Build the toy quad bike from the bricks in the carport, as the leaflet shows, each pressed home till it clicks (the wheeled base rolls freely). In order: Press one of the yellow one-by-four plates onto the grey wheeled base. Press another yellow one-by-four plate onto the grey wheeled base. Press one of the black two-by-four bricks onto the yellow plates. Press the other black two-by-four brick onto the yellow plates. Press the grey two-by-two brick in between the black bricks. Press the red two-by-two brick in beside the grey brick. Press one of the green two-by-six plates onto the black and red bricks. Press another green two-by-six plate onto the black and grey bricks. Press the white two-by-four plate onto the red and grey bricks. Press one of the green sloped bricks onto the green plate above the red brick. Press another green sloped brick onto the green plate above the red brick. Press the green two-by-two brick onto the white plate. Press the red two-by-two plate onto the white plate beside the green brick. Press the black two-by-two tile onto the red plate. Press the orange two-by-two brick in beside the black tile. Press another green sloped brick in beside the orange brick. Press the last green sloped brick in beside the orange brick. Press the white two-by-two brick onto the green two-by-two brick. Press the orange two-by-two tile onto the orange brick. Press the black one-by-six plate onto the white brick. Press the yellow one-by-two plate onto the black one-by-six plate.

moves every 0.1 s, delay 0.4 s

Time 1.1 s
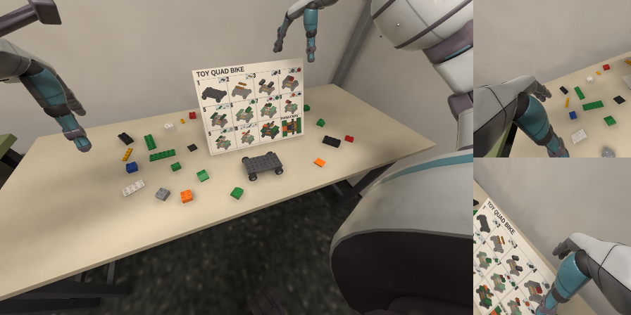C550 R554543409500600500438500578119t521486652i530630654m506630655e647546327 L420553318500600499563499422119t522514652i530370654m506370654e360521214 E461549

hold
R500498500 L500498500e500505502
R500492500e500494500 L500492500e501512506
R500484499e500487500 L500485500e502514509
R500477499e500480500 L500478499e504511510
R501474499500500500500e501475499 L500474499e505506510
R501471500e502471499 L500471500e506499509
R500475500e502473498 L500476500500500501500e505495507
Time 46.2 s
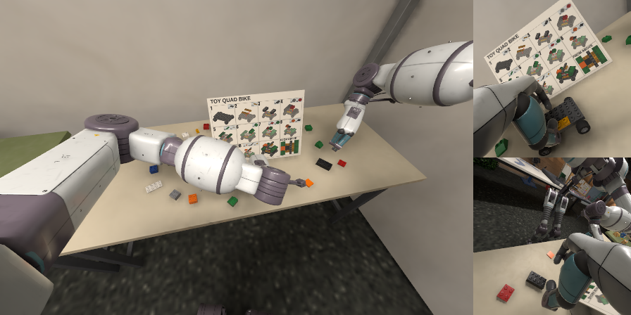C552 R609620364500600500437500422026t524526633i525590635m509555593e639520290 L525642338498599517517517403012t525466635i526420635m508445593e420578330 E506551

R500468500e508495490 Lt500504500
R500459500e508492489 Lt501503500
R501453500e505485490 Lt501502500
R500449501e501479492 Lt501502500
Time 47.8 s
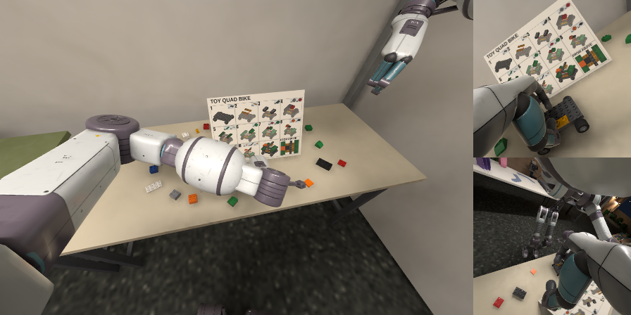C552 R609559364500600500437500422026t524526633i525590635m509555593e641499281 L525643338497598517517517403012t524465630i526420635m508445593e421578330 E506551

hold
hold
R500500500
R501500500
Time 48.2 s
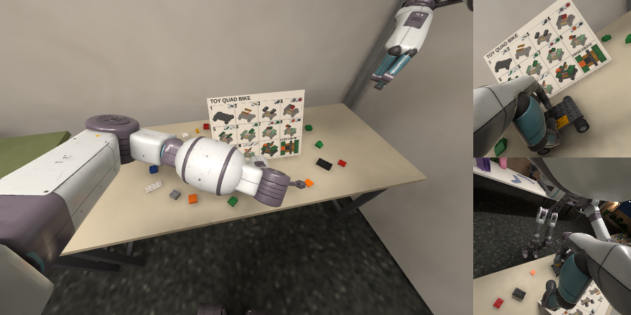C552 R609557364500600500437500422026t524526633i525590635m509555593e640497281 L525643338497599517517517403012t524465630i526420635m508445593e421578330 E506551

R502499500501501500500
R502499500
R503498499501502499500
R504498499502502499500e501493496
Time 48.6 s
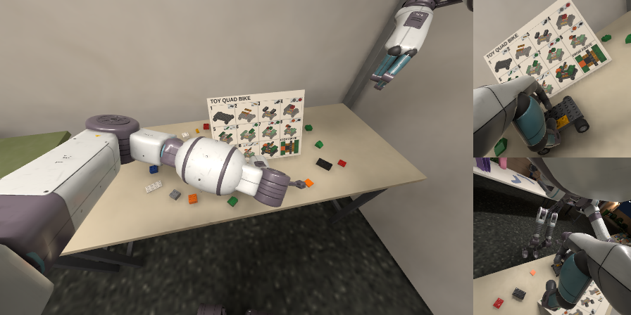C552 R609557364500600500437500422026t524526633i525590635m509555593e640497281 L525643338497599517517517403012t524465630i526420635m508445593e421578330 E506551

R505497500502502499500
R505497500503503499500
R506497499503504498500
R508496499503504498500e504493490
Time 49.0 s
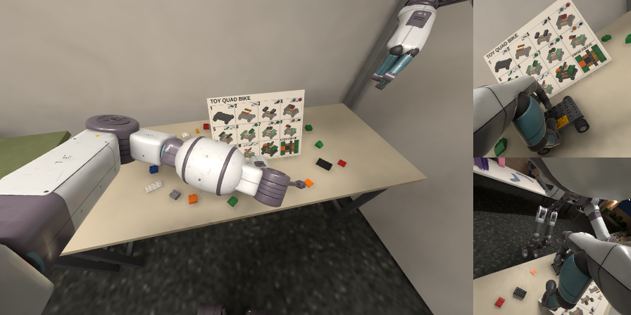C552 R610556364501600501435501424026t524526633i525590635m509555593e641497280 L525643338497599517517517403012t524465630i526420635m508445593e421578330 E506551

R509496499503504498500e503491490
R509496498504505498500e505492489
R509495498504505498500e506493487
R511495498504505498500e506493486
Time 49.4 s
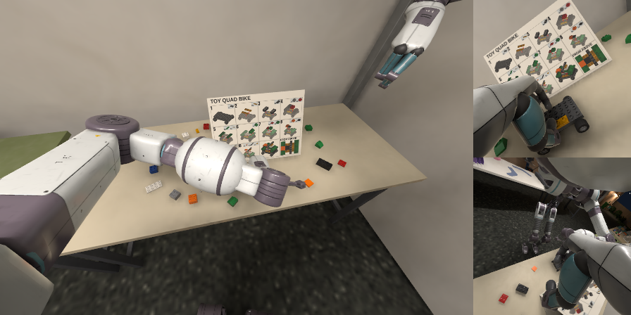C552 R612555364503600505432506427026t524526633i525590635m509555593e642495277 L525643338497599517517517403012t524465630i526420635m508445593e421578330 E506551

R512494498505506498500e506491485
R512495497505507498500e507492483
R513494497505507499500e507492483 Le501497502
R513494497506507499500e508493482
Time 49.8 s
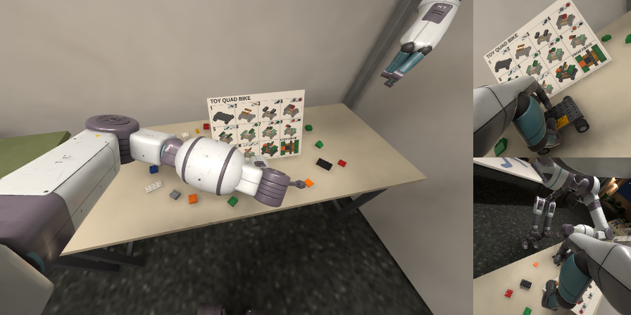C552 R616553363506599510428511432026t524526633i525590635m509555593e644492272 L525643338497599517517517403012t524465630i526420635m508445593e421578330 E506551

R514494497506507498500e508493481
R515494496506508498500e508493480
R514494496506508499500e508493479
R515494496507508499500e508493477 Lt501500501
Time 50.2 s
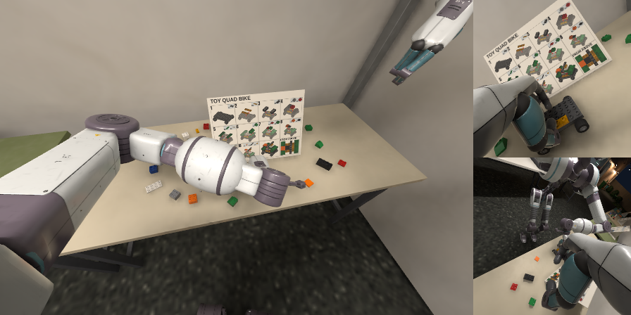C552 R621551362510598516422518440026t524526633i525590635m509555593e646488266 L525643338497599517517517403012t524466630i526420635m508445593e421578330 E506551

R516494495507509499500e509495476
R516495495507509500500e509496475
R516495495508509500500e509496474
R516496495508509500500e509497474
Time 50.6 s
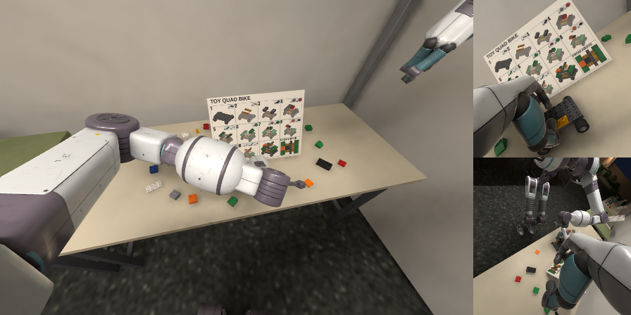C552 R627549361514596523416524451026t524526633i525590635m509555593e649485258 L525643338497599517517517403012t524466630i526420635m508445593e421577330 E506551

R515495495508510500500e509498473
R515495494508510501500e509499473 Lt500501501
R514496494508510502500e509500472
R514497494509510502500e510503472
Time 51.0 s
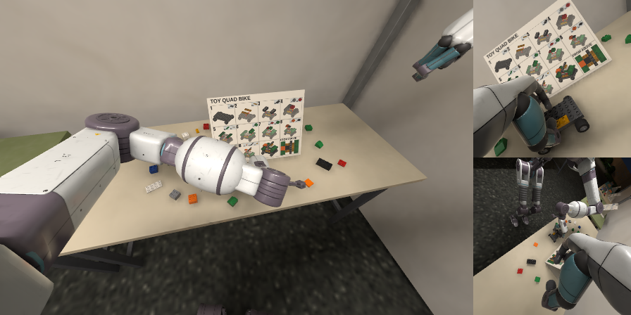C552 R634546359519593531411530465026t524526633i525590635m509555593e653483248 L525643338497599517517517403012t525465630i526420635m508445593e421577330 E506551

R513498495509510503500e509504472 Lt499500501
R513499495509510503500e509506472
R512498495509510504500e509507472
R510498495510509504500e509508471
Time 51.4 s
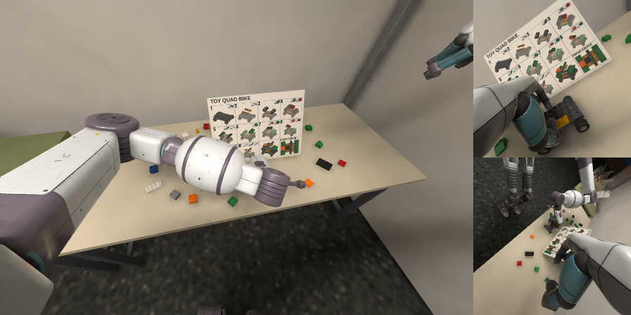C552 R640544357522590538407531482026t524526633i525590635m509555593e656483237 L525643338497599517517517403012t524465631i526420635m508445593e421577330 E506551

R508499495510509505500e509510472
R506501496509509505500e509512473
R505500497509509506500e509514474 Lt501500500
R504501497510509506500e509516475
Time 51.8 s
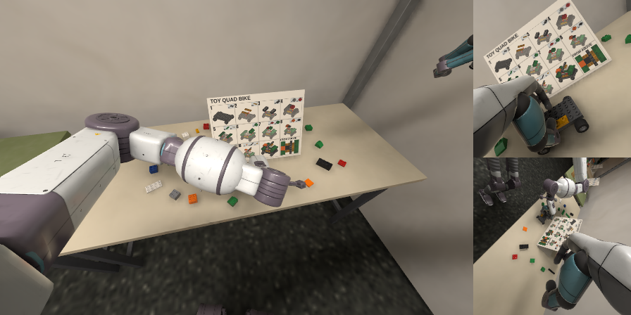C552 R645543355525585546404528500026t524526633i525590635m509555593e660485226 L525643338497599517517517403011t523465631i526420635m508445593e421577330 E506551

R503501497510509507500e508516475
R501501496509509507500
R501501496507508508500 Lt500500501
R501503495506508508500e507520481
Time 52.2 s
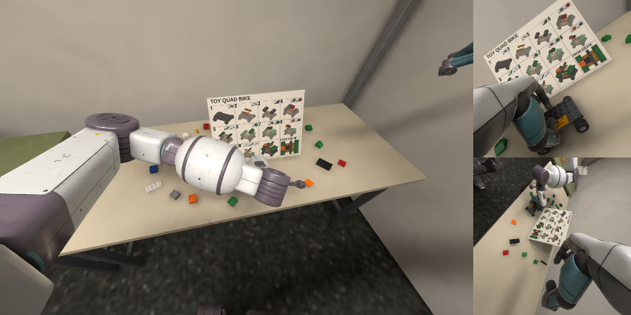C552 R648543354525580554403519516026t524526633i525590635m509555593e663489215 L525643338497599517517517403011t524464631i526420635m508445593e421577330 E506551

R502505494505507509500e506519482
R503506493503507509500e506520483
R503507492501507508500e506522486
R504510492500507508500e505521488
